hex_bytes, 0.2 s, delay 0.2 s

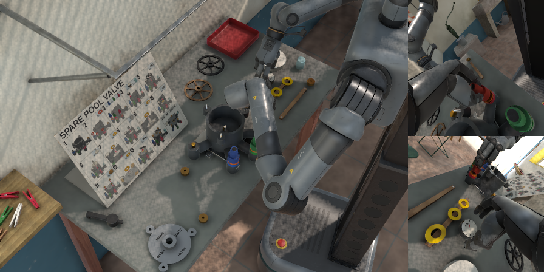R 240 1348 1282, 0 100 -1, -53 -1 -85, 70, tips 16 3 124, 27 90 125, 6 90 124, -13 40 66. L 202 1298 1038, 4 100 5, -73 6 -68, 16, tips 16 -28 123, 25 -61 125, 6 -60 124, -14 -43 56. Camera 1407, 0 80 59, 100 0 0

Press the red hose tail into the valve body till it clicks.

80080080080080080044E8008008008008008008008008008008008007FE7FD806800800800FCC800800800800800800800800800800800800
